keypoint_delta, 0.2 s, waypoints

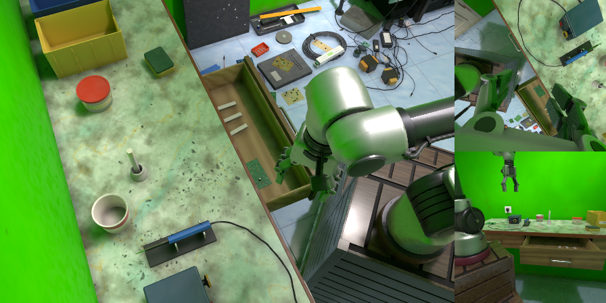R 157 731 341, -3 100 -3, -91 -1 42, 77. Camera 1192, 1 88 48, 100 -1 0

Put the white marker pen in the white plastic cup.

R465517526465501493508497488
